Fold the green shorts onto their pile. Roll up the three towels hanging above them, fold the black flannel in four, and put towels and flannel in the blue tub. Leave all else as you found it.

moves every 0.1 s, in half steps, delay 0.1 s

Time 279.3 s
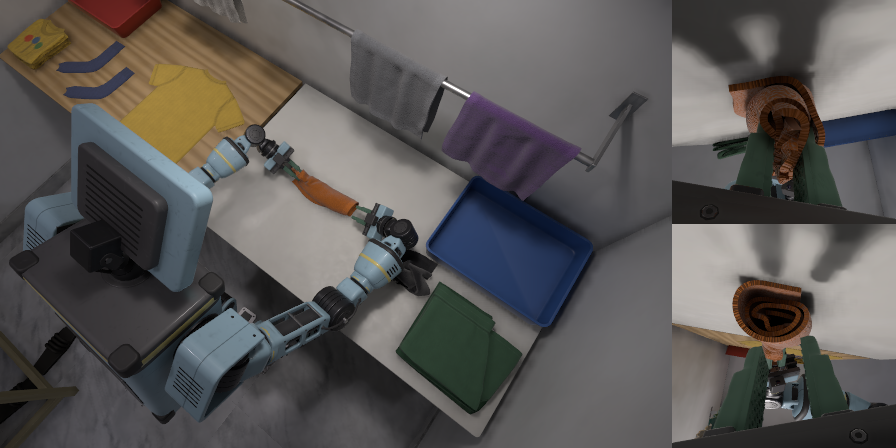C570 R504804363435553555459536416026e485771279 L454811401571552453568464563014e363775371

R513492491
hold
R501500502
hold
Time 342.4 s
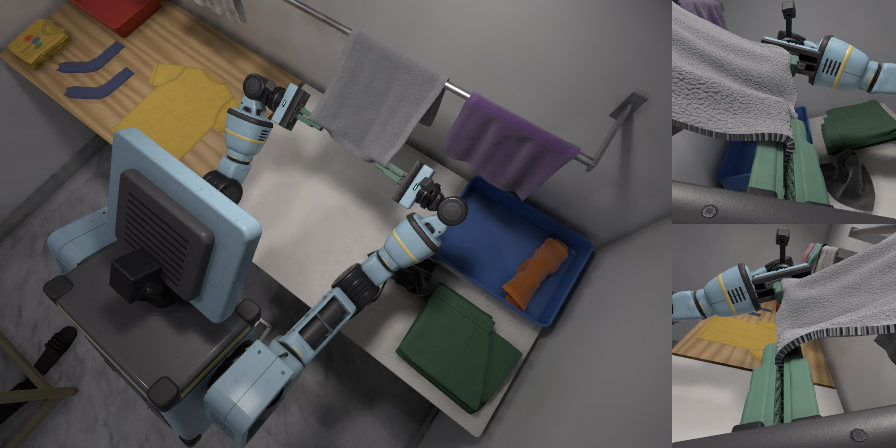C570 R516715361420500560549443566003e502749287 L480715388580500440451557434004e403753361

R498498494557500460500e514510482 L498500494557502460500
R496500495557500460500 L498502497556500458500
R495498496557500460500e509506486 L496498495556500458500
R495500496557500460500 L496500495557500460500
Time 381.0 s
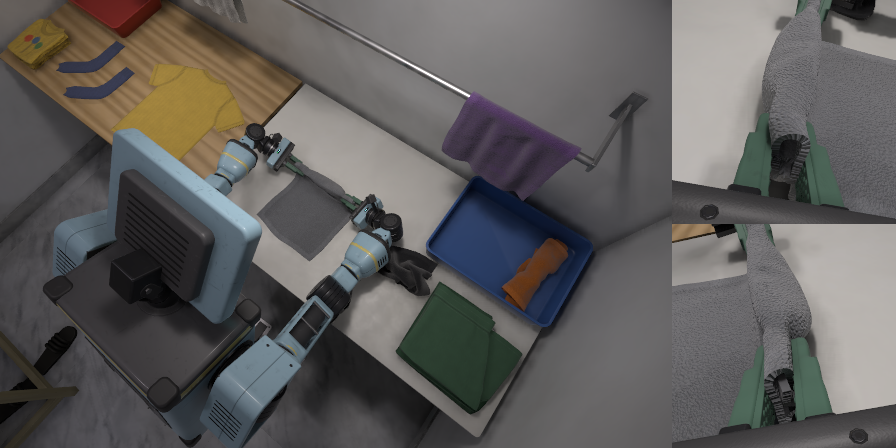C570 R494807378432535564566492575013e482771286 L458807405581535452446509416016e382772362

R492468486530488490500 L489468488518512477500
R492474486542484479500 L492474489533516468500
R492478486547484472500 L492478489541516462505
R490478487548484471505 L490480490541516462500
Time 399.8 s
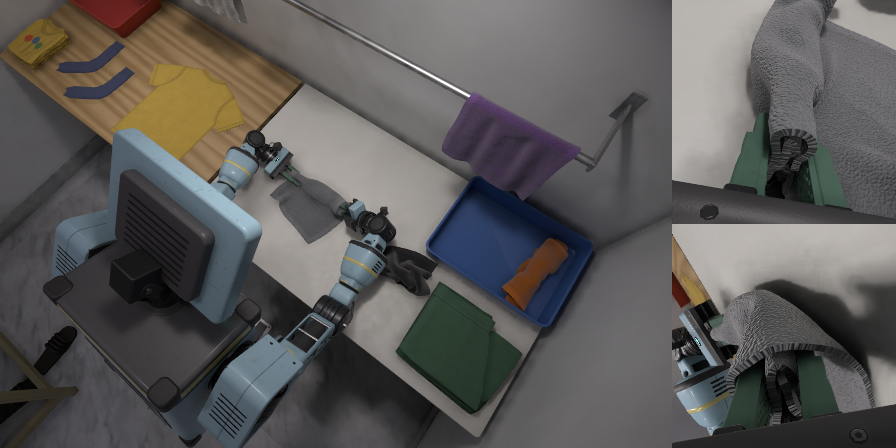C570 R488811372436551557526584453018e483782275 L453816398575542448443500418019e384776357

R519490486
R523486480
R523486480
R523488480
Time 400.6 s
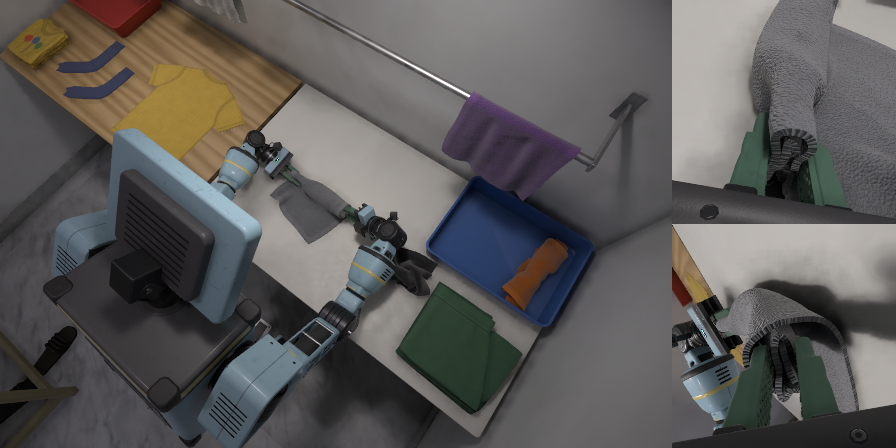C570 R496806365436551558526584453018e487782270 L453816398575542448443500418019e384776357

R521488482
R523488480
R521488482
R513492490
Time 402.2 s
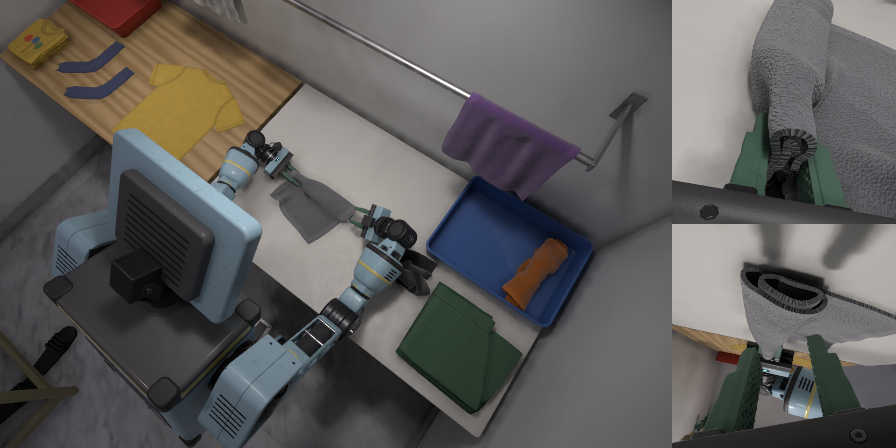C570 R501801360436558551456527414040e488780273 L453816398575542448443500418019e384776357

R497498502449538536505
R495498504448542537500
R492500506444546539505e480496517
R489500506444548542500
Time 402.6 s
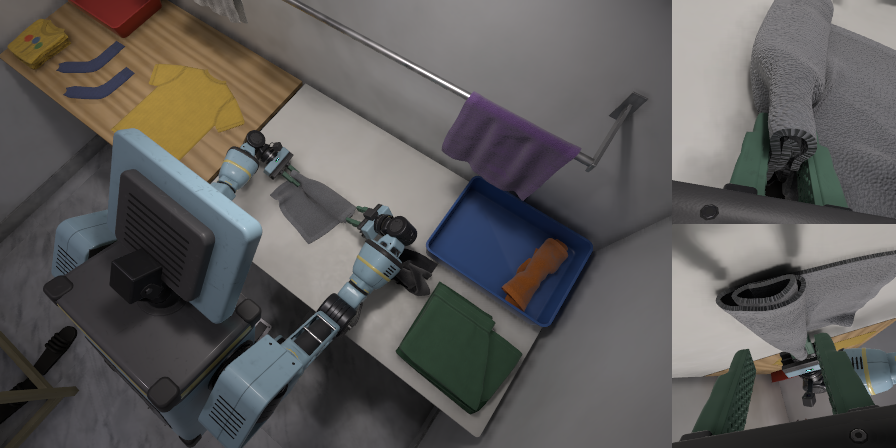C570 R500801361435559549430480431050e486779276 L453816398575542448443500418019e384776357

R489500506444548542505
R492502506444548542500
R490500507446546541505
R492500506446548541500
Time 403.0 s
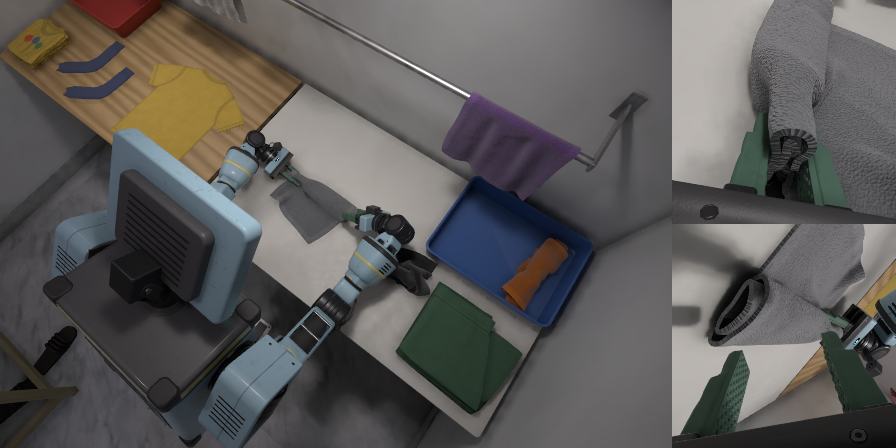C570 R498801362434557549426441469060e483778278 L453816398575542448443500418019e384776358

R490500507444548542505
R492502506444548542500
R490500507446546541507e489500506
R488502507446544541500e496502501
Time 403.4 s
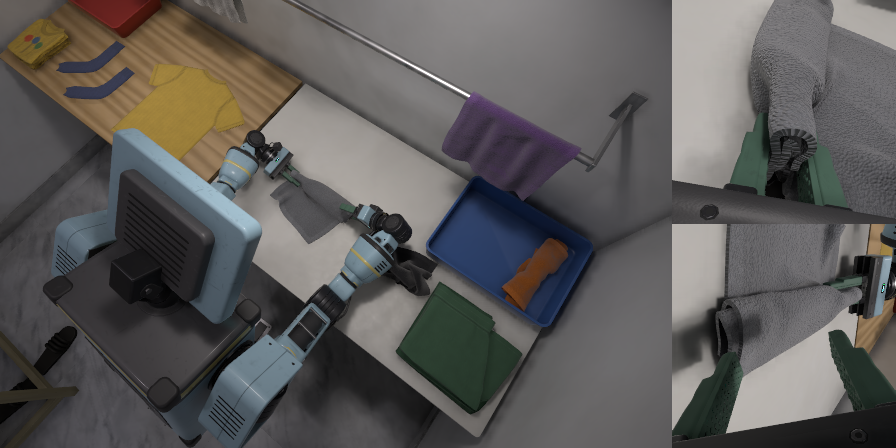C570 R496801363434556550447418522071e479778281 L453816398575542448443500418019e384776358

R484504509447542542508e498500501
R484504512448540544500e495498506
R484502512448540544507e498498504
R484504512447540542500e495500504
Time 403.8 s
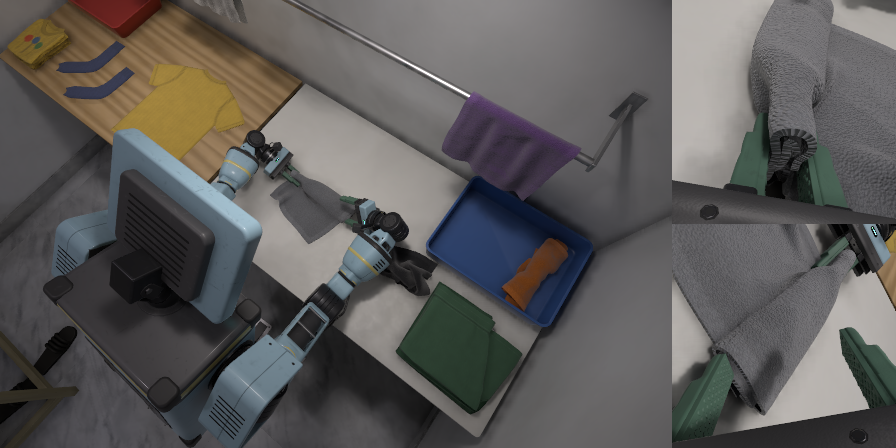C570 R493801366431553549488424564086e478778282 L453816398575542448443500418019e384776357

R486504511448540541507e491498504
R486504511448540544500e493502500
R486502511448540544508e491502502
R486506511447540542500e490506497 L500502500501500502505
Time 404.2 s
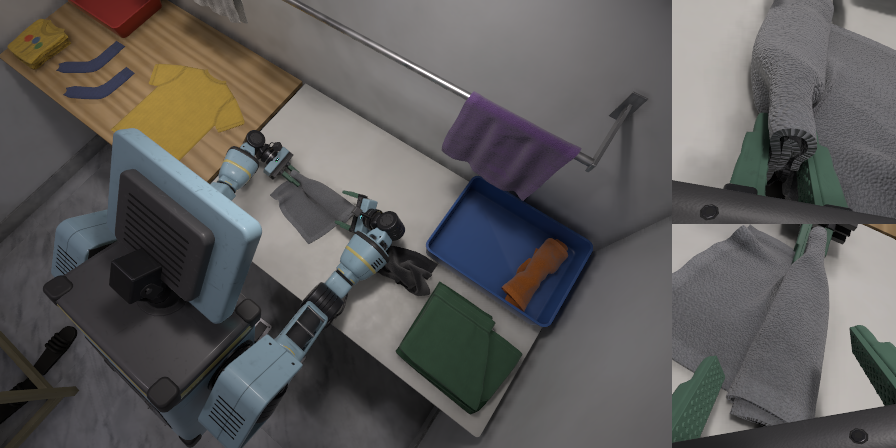C570 R490802368429549551531457585101e477778282 L453816398575542448443500418019e384776357

R484504512452538539500e490504497
R490516507467526530500e493504498
R497524502484514519500
R500530500494508515500
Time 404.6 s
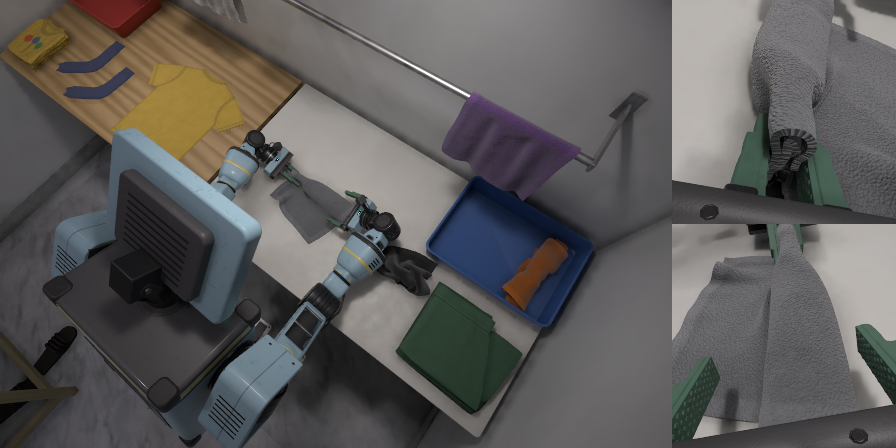C570 R487804370429546553557493582102e475779282 L453816399574542448443500418018e384776357

R500528500494506512500
R500526500
R501524502
R500524500500500500500
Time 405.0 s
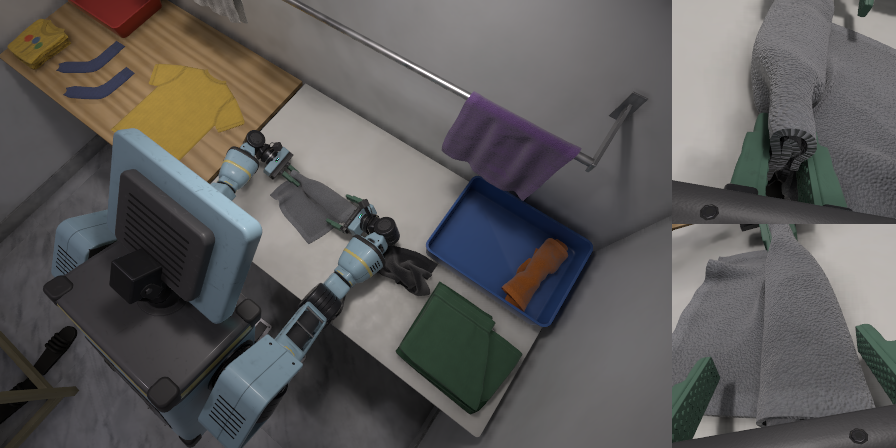C570 R487810370428543554560500580102e476779282 L453816399574542448443500418018e384776357

R500522500
R500522500
R500522500
R500514500
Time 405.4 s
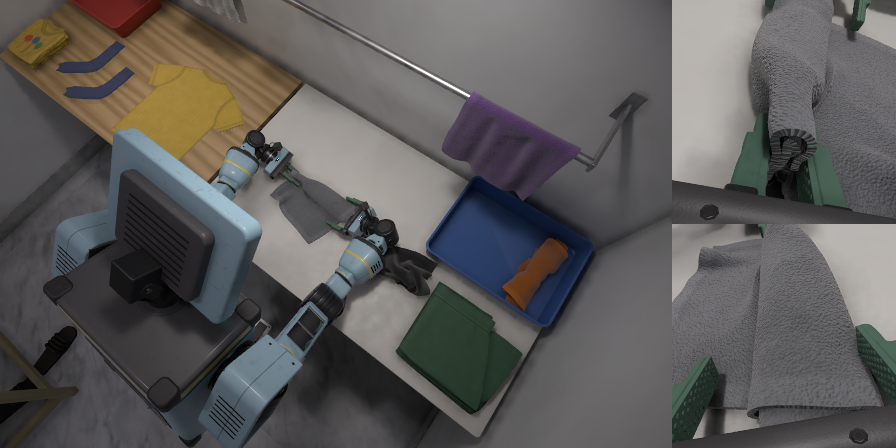C570 R487815370428543554560500580102e477778282 L453816399574542448443500418018e384776357

hold
R500502500500500500500
R500502500
R501502502500500500495
hold
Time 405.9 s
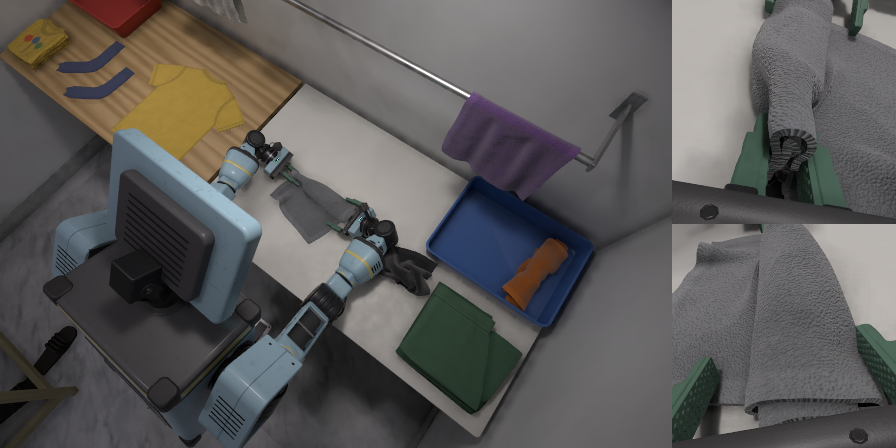C570 R487816370428542554560500580102e478778282 L453816399574542448443500418018e384776357

R502500503498500501495
R502500503
R502502503500500500495
R502502503
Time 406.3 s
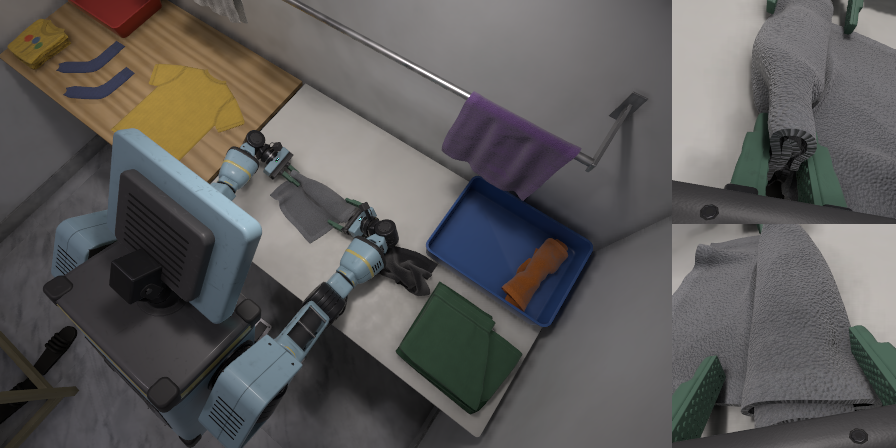C570 R488816370427542554560500580088e479777283 L453816399574542448443500418018e384776357

R502502503500500500495
R502502503
R502500503499500498495
R502500503
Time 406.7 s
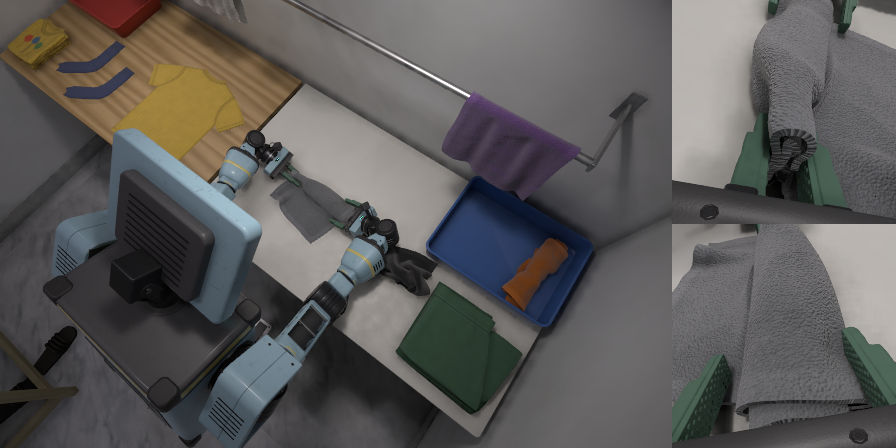C570 R488816371427542555560500580083e479776283 L453816399574542448443500418018e384776357

R502500503498500501495
hold
R501502502500500500495
hold
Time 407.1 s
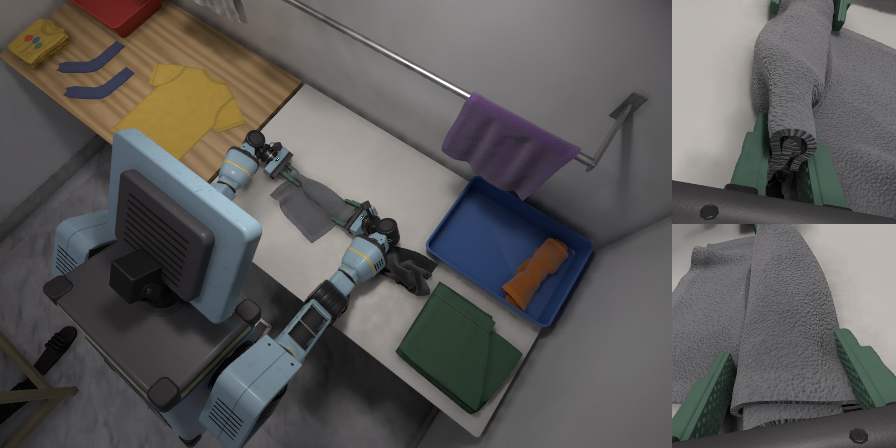C570 R489816371427542554560500580073e480775284 L453816399574542448443500418018e384776357

R498500501500500500495
hold
R500502500500500500495
R500502500
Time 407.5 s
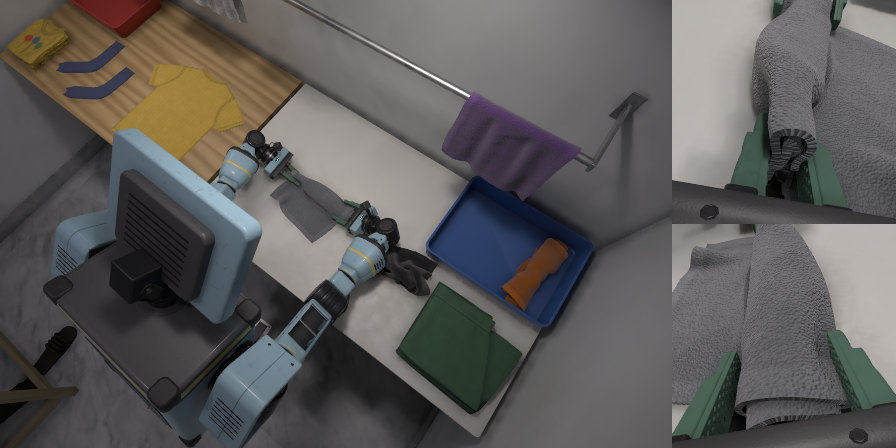C570 R489816371427542554560500580063e480775284 L453816399574542448443500418018e384776357

R500502500500500500495
hold
R500500500498500501495
hold
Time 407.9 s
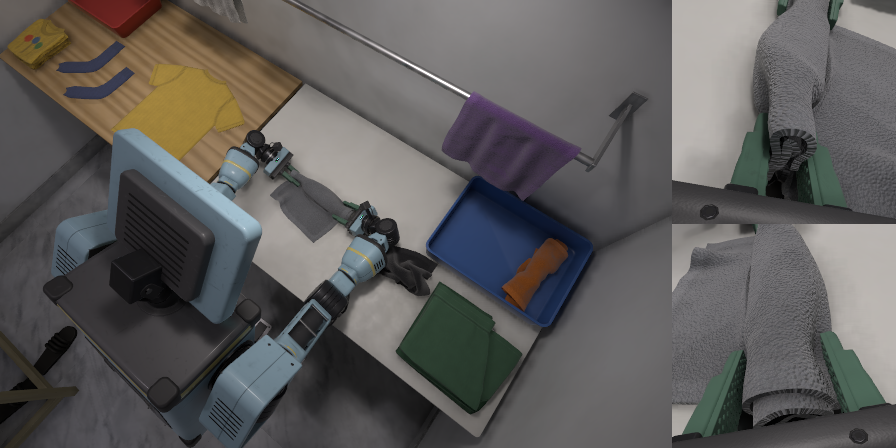C570 R489816371427542555560500580049e480775284 L453816399574542448443500418018e384776357

R500502500499500498495
hold
R500502500500500500495
hold
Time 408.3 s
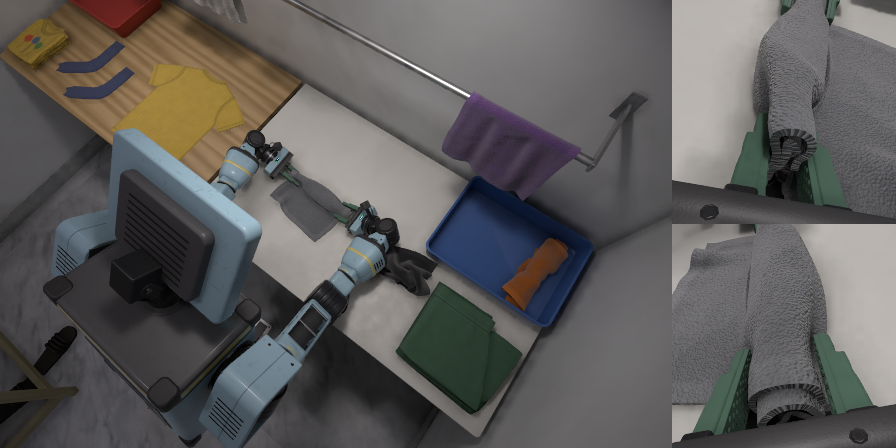C570 R489816371428542554560500580040e480775284 L453816399574542448443500418018e384776357

R501502502500500500495
hold
R500502500500500500495
hold
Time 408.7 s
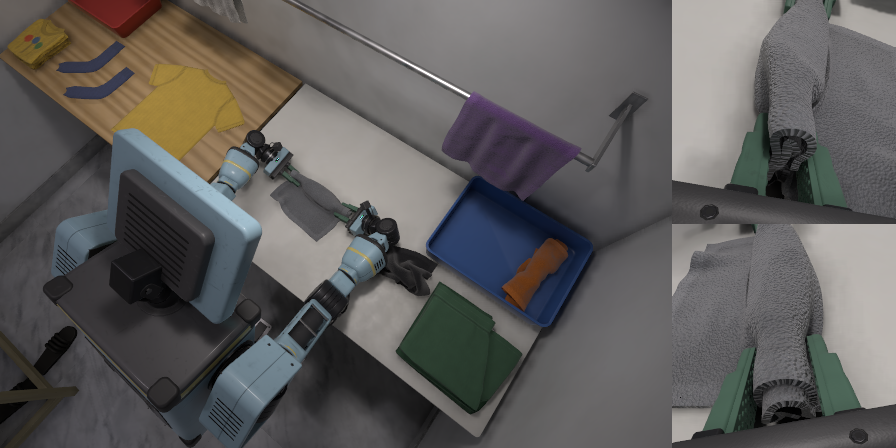C570 R489816371427542554560500580031e480775284 L453816399574542448443500418018e384776357

R500502500499500498495
hold
R500502500500500500495
hold
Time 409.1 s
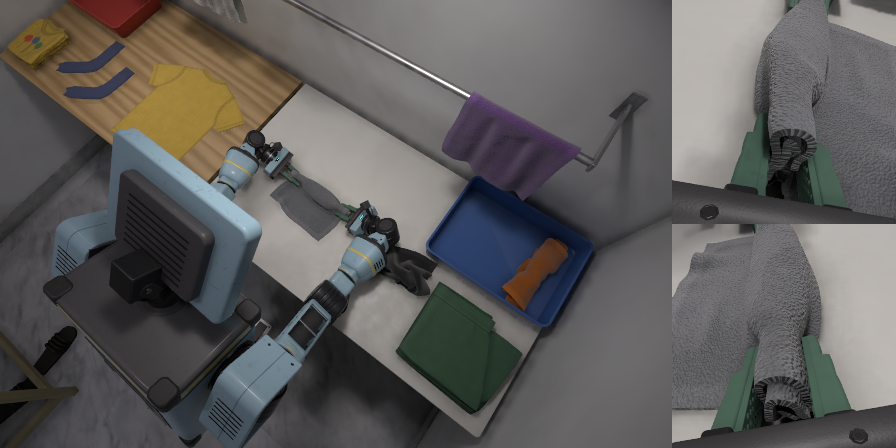C570 R489816371428542554560500580028e480775284 L453816399574542448443500418018e384776357

R500502500500500500495
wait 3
R500502500500500500495
hold
R500502500499500498505
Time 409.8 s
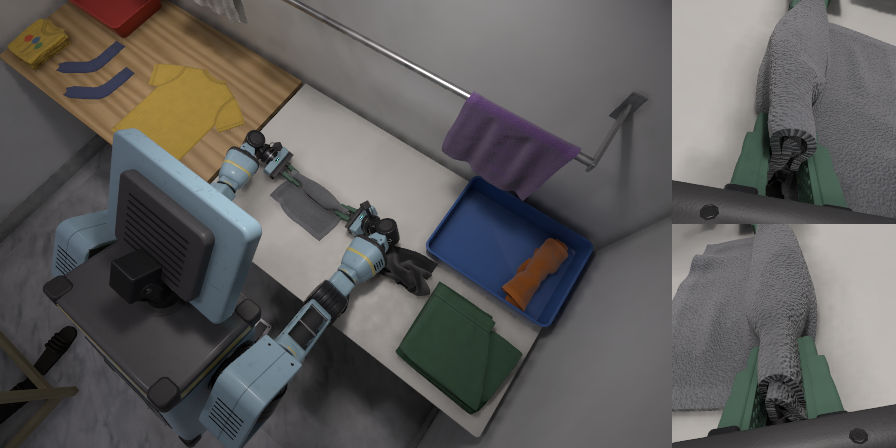C570 R489816371428542555560500580022e480775284 L453816399574542448443500418018e384776357

hold
hold
R502492499511496494500 L500490500508506491500
R503480500520492490500 L500480500518512484500
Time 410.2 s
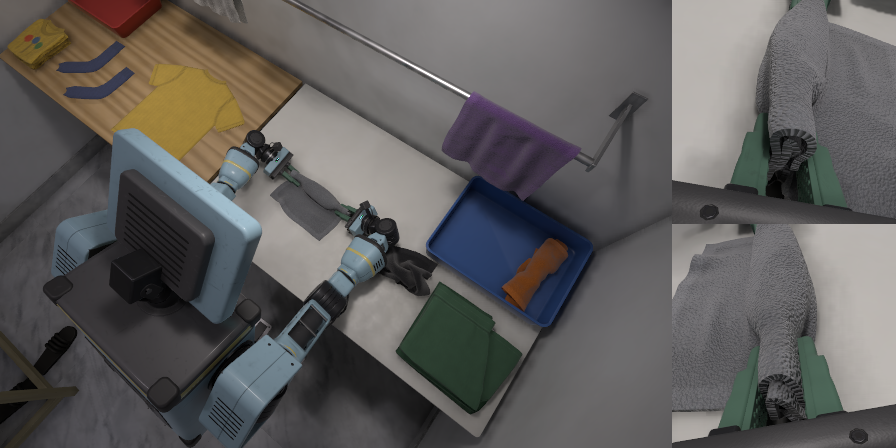C570 R489816371428542555560500580022e479776284 L453816399574542448443500418018e384776357

R501472502525490486500 L503474500522512479500
R500472500526490485505 L503472500522512479500
R500474500528490487500 L500472500522514479500
R501474502528488487500 L500474500523514478505
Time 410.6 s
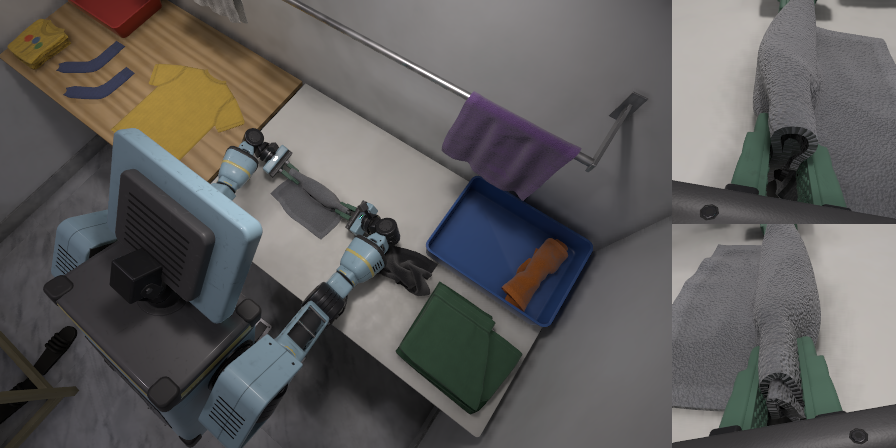C570 R489811371428540557553478582021e477778282 L453811399576539448437522425018e384777356

R500482500532484479500 L500482500529516476500
R500490497538482471500 L499492498537520472500
R499494496542480469500 L496494498543522470505
R498494497542478469500 L496496498543522470500
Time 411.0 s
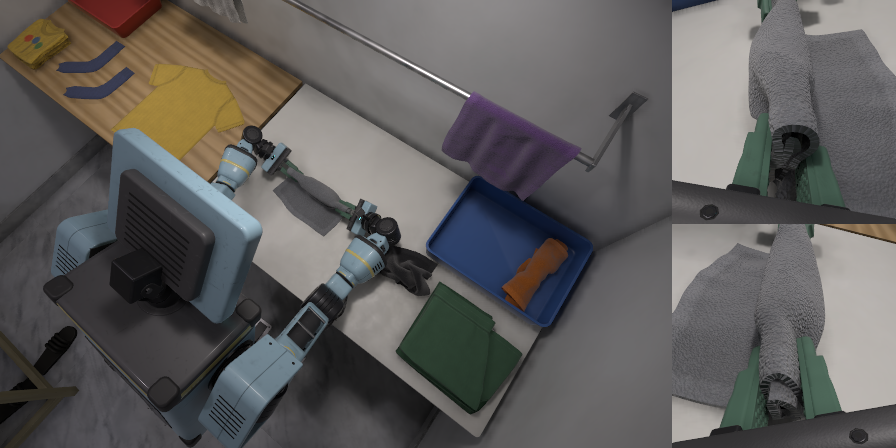C570 R489807371428538559537450578020e477779281 L453807398576537447435550442016e383777356

R499496498542478469500 L499494498544522472500
R499496498542478469500 L499494498544520472500
R499494498540480467505 L499494498543520470505
R499494498540480467500 L497496500543522470500
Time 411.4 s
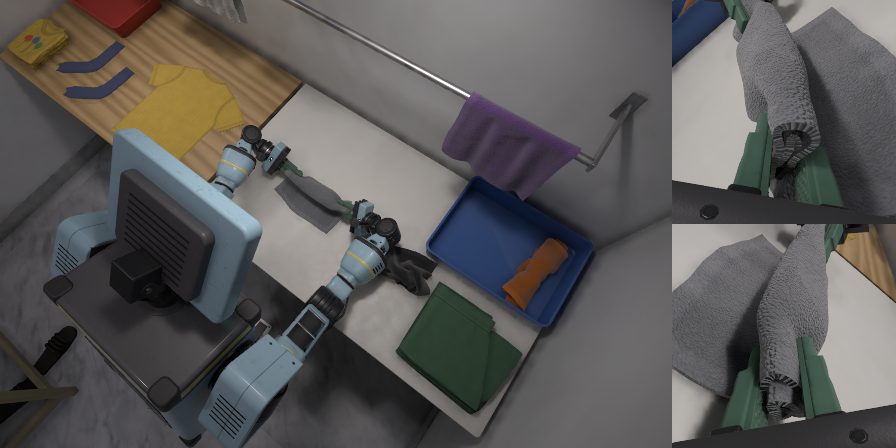C570 R488806371428537558510423563020e478780280 L453806398576538447443577472015e382779356

R500494497542478469500 L497494500543522470500
R500496497542478469505 L499496498543522470500
R500498497537480470500 L498500497541522474500
R499502498534482469500 L496502498539520476500
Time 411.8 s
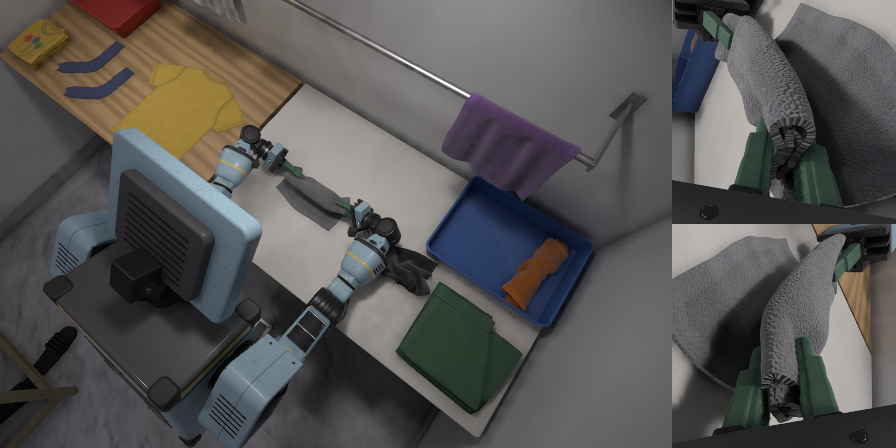C570 R488805371427537558485409540018e479780279 L453805397576537447458591503015e381779356

R499504498533482470500 L497504500538520477505
R498506497531480472500 L497504500536520478500
R499504496531480472500 L497502500537520480500
R500504497533480470500 L497502500539518478500
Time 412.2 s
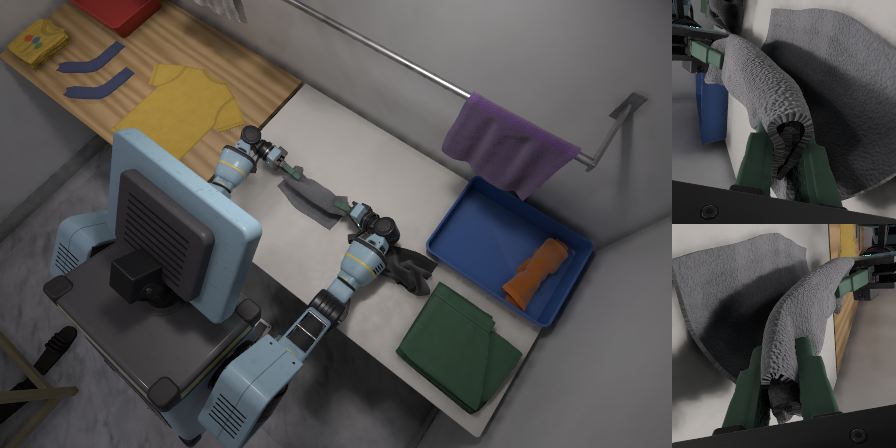C570 R487805371428539557461409514018e479781278 L453806397575539446476591533014e379779356

R500504497533482470500 L499504498539520478500
R500504497531482472500 L497504500539520478500
R500506497531480472500 L497504500536520478500
R502504499531480472505 L497504500536520478500
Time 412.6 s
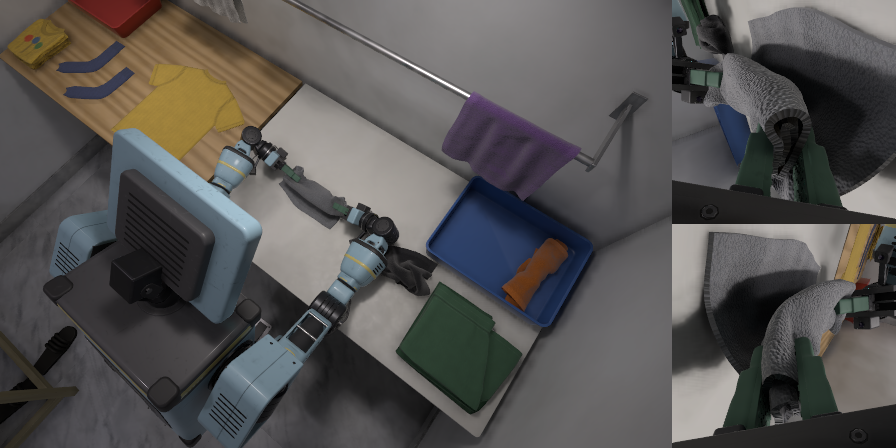C570 R487806370429541557442419486017e480781277 L453806396574541447497580559014e378780356

R503504498533482470500 L496504501539520478500
R502504496533482470500 L496504501539520478500
R502504496531480472500 L496506501537520480500
R502504496530478470500 L496504501537520480500
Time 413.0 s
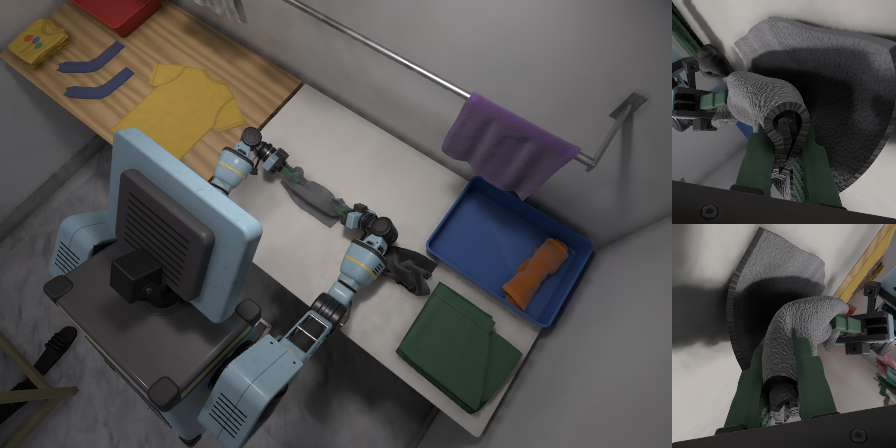C570 R486807370430543557431440460017e480782276 L453807396574543448519560577014e377781355

R502506496530478470500 L496504501538522481500
R502506496530478470500 L496506501538522481500
R502506496530478470505 L494506502536522481500
R502506496530478470500 L494506502536522481500
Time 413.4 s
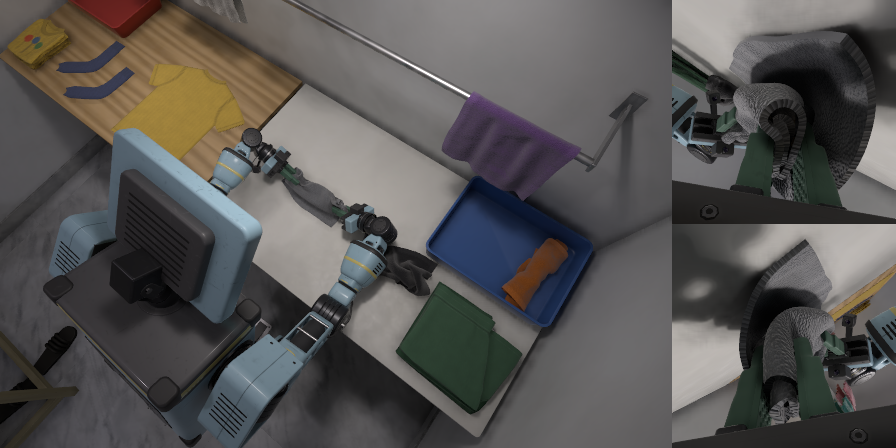C570 R486808370430546555429470436016e482782275 L453809395573546449542530586014e375782356

R502506496531478472500 L494506502538524481500
R502506496531478472500 L496508501538524481500
R505506496530478470500 L496506501537522480500
R502506496530478470500 L496506501537522480500
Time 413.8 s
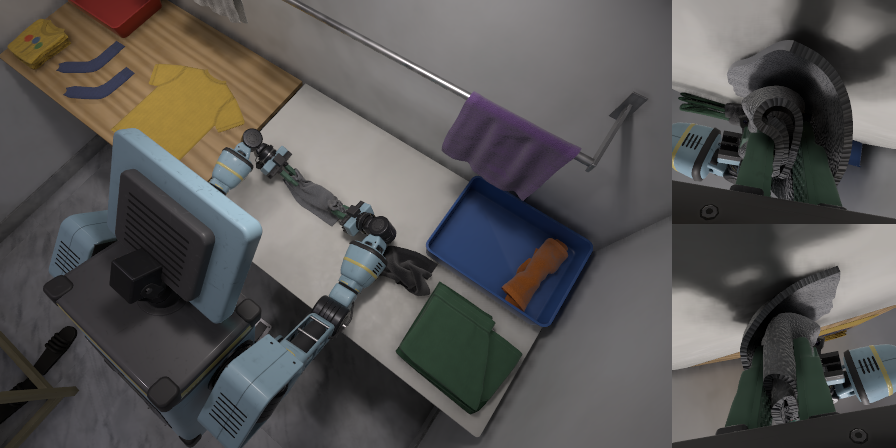C570 R485809370431548555437497423016e482782274 L452810395571548449557503582014e374782356

R502504496533476470500 L494506499539524478500e496504495
R501504494534474469500 L493504500540526477505
R504504495536474468500 L493502500540528477500
R504504495536474468500 L494504502542528476500
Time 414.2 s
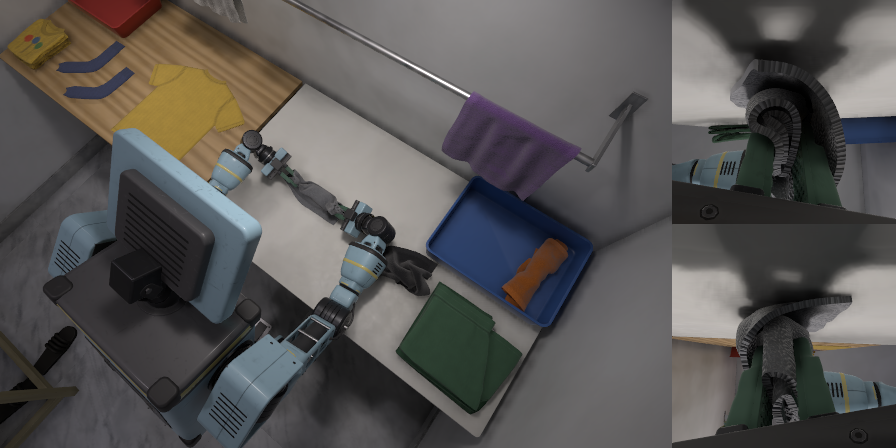C570 R485810369432550554454529416016e483782273 L452811394571550450567471568014e373783355

R502504496537474470500 L494504502541528474500
R501504494534474472500 L494504499538526477500
R502502496521484482500 L496504501525516486500
hold
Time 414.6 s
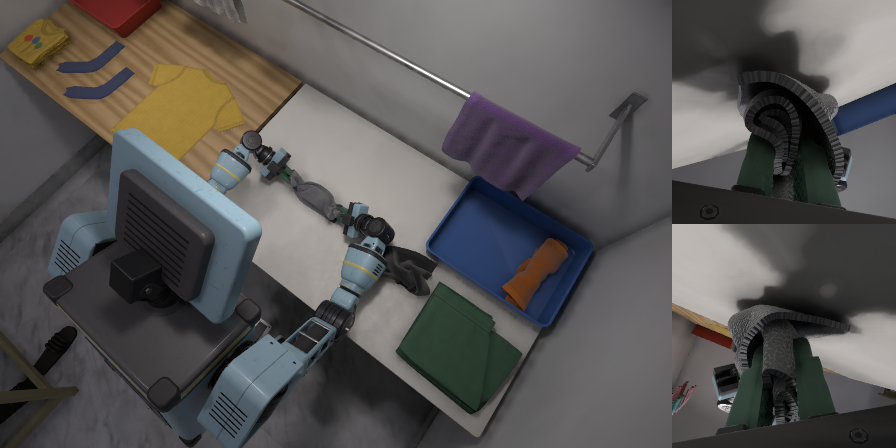C570 R485811368433551554480558421016e484783271 L451811394571550450570442542013e371783356

R504500499500500497505 L497502502
hold
hold
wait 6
R503500498510494493500 L496502501511508494500
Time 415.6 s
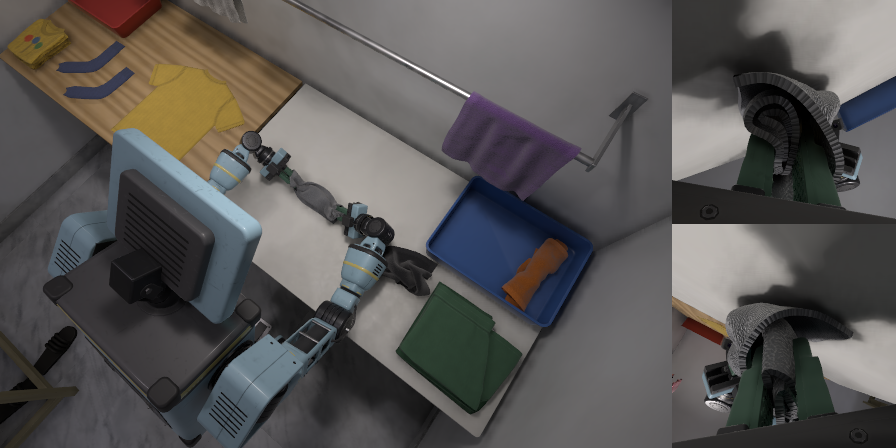C570 R485811368433551554484561422015e484783271 L451811394571551451570439537013e371783356

R502500496519486486500 L494502499522514489500
R501502494521484482500 L494504499525516486500
R502500496521484482500 L494504499524516485500
R500500497522484483500 L496502501524518485500
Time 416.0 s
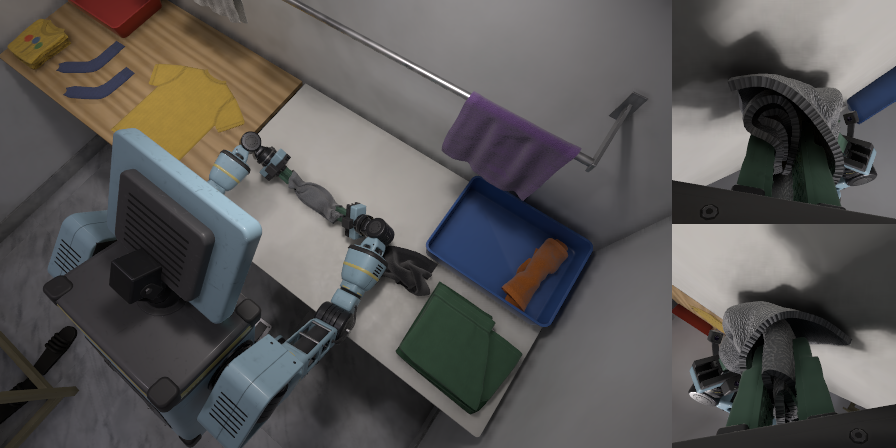C570 R485811368433551554496570428015e485783270 L451811393571551451567430524013e370784355

R500500497521484484500 L496502501523516488500
R500502497512490489500 L496502501515510494500
hold
hold
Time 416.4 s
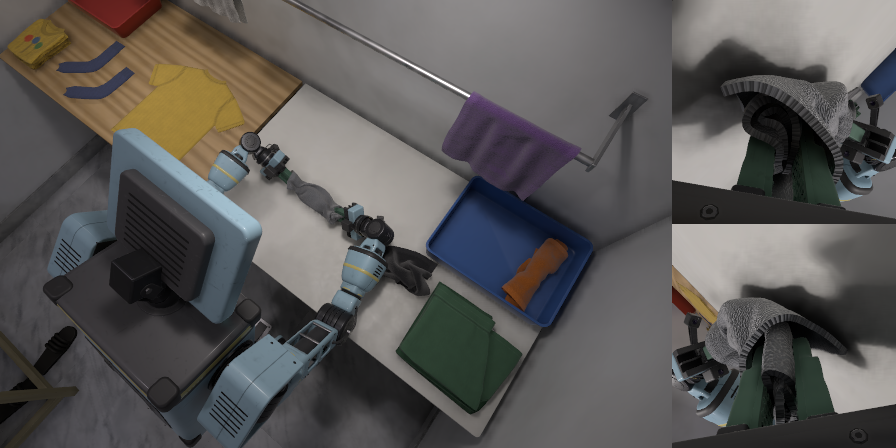C570 R484811367433551553511578439015e485784269 L450811393570551451562422507013e369784356

hold
hold
R500500500500500500507
R500500500500502500510
R498500501
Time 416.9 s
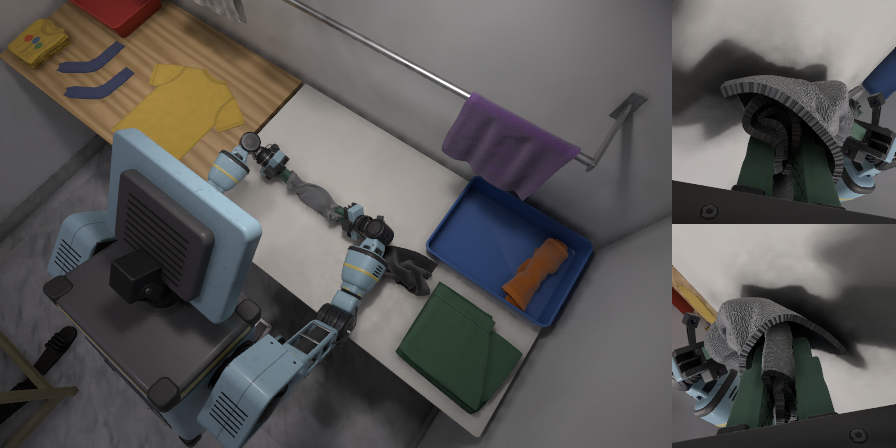C570 R484811367433552553511578439015e485784269 L450811393570551450562422506013e369784356

hold
L501502502502500499500
R498500501
L500500500
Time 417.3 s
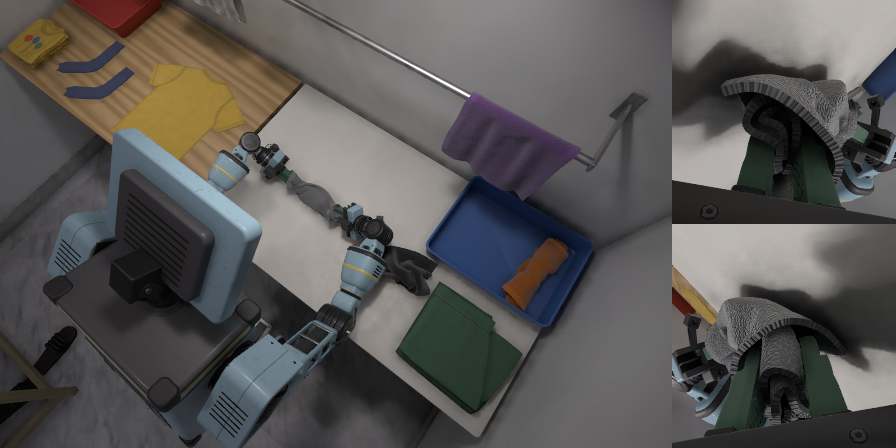C570 R484811367433552554511578439025e485784269 L450812393570551451562422507013e369784356

R502498499
R510494493
R519490486
R524486482 L500502500
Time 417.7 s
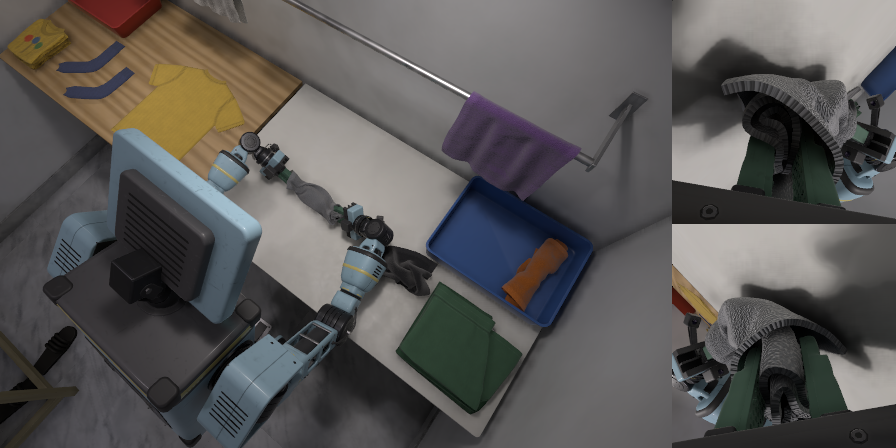C570 R484811367433552554511578439025e485784269 L450811393571551451561421507013e369784356

R526486481
R524486482
R524488482
R524486482
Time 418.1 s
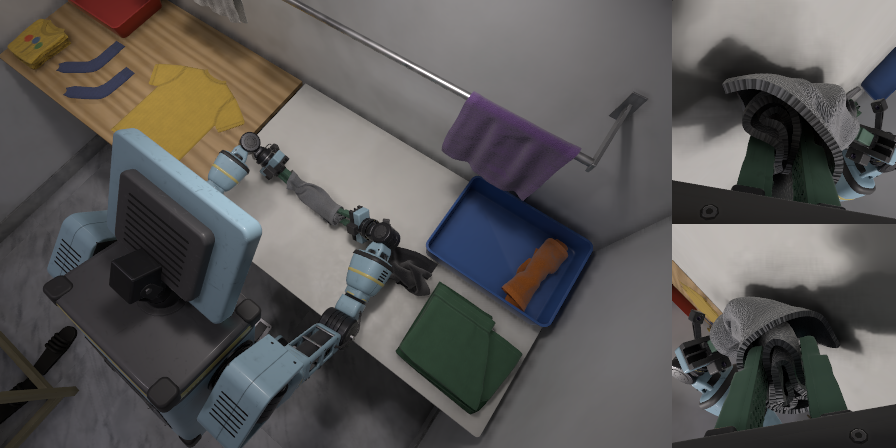C570 R490808362434552554511578439025e489784265 L450812393571551451561421507013e369784355

R522486483
R522486483
R524486482
R524486482
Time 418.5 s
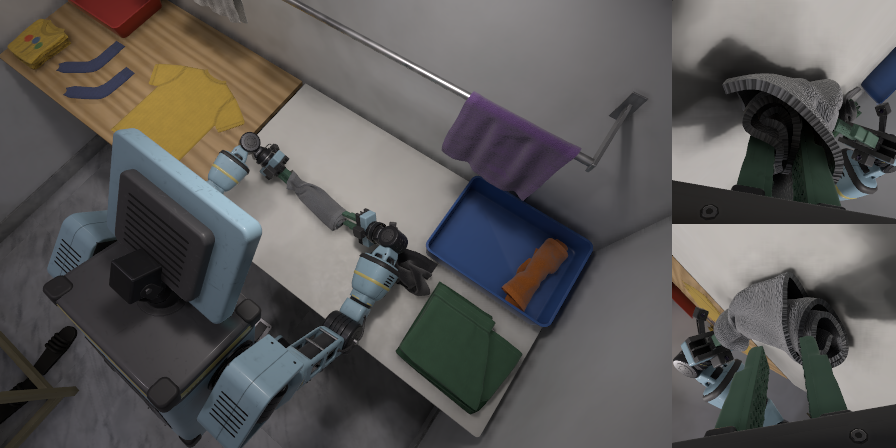C570 R494805359434552554511578438025e491784263 L450812393571551451561421507013e369784355

R522488483
R513492490
hold
hold
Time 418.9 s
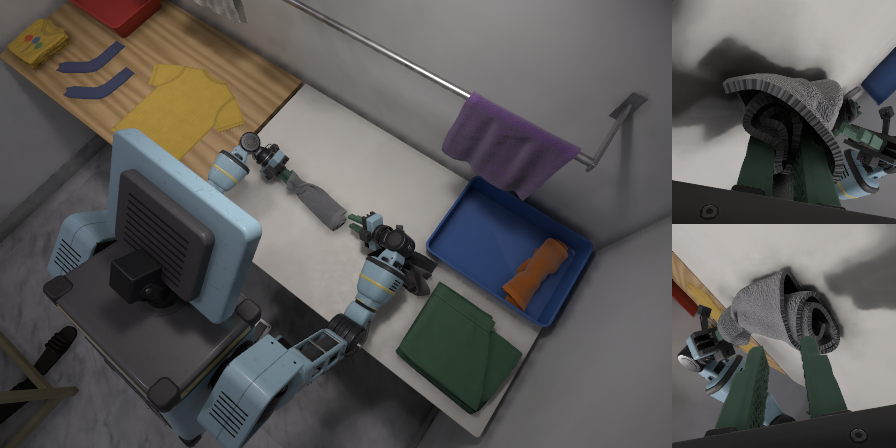C570 R499802355434552554511578439025e493783261 L450812393571551451561421507013e369784356

hold
R492498506488506501509
R486492511480514503518
R482488513474518502500
R481490512472518503509e488502514
